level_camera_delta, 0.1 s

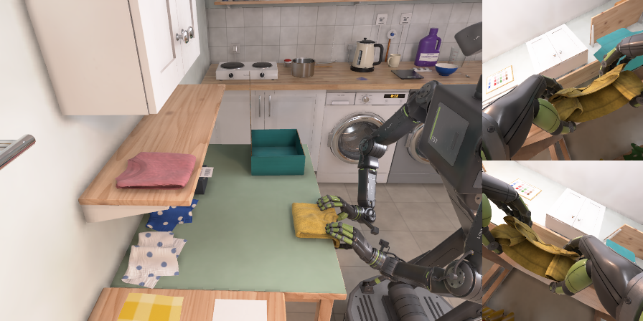R 295 821 960, -95 17 -27, -16 -98 -6, 66, tips 15 7 125, 21 86 126, 4 90 126, -12 90 122, -28 87 109. L 293 808 834, -91 18 37, 17 98 -7, 65, tips 15 -7 125, 21 -85 126, 4 -88 126, -12 -87 122, -28 -94 107. Base. Camera 1625, -1 51 86, 100 3 0

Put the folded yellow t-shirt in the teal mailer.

R509497499499501500480t500511500i500490500m500488500r500489500l500492500 L506498499500500500481t500491500i500509500m500510500r500509500l500510502 B500500500
